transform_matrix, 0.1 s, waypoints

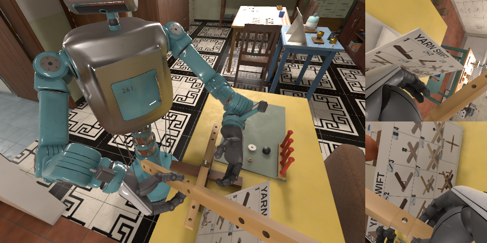R 590 -111 282, 23 96 -15, 49 -25 -83, 24, tips 15 26 124, 22 65 125, 5 65 125. L 627 -16 316, 26 -91 32, -52 15 84, 54, tips 16 -13 124, 21 -81 126, 4 -81 125. Base. Camera 759 -207 678, -60 41 -69, 59 81 -4
right matrix: 0.839 0.492 0.232 0.590 -0.118 -0.252 0.961 -0.111 0.531 -0.833 -0.154 0.282; gripper: 0.024; thumb: 0.015 0.026 0.124; index: 0.022 0.065 0.125; middle: 0.005 0.065 0.125
left matrix: 0.814 -0.519 0.262 0.627 0.388 0.149 -0.910 -0.016 0.433 0.842 0.322 0.316; gripper: 0.054; thumb: 0.016 -0.013 0.124; index: 0.021 -0.081 0.126; middle: 0.004 -0.081 0.125
base: 0.000 0.000 0.000

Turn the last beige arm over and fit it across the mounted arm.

right matrix: 0.829 0.511 0.228 0.576 -0.039 -0.353 0.935 -0.098 0.558 -0.784 -0.273 0.285; gripper: 0.010; thumb: 0.018 0.054 0.114; index: 0.021 0.045 0.118; middle: 0.004 0.054 0.121
left matrix: 0.802 -0.573 0.168 0.620 0.265 0.089 -0.960 0.008 0.535 0.815 0.223 0.344; gripper: 0.055; thumb: 0.016 -0.012 0.124; index: 0.022 -0.082 0.126
base: 0.000 0.000 -0.001
